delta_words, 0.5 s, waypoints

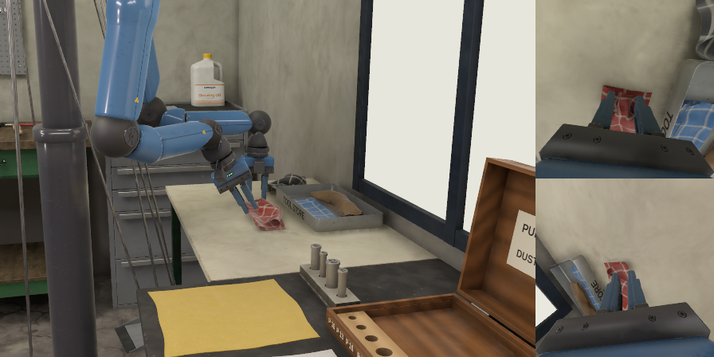R -43 420 1488, 48 87 10, -87 48 -6, 15. L -30 455 1736, -3 100 -1, 99 3 17, 36. Base. Camera 1289, 0 23 97, 100 -1 0

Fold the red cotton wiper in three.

R right 25 up 23 away 4 tipaway 7 cw 27 tipleft 16 open 15 L left 4 up 39 near 2 ccw 12 tipright 1
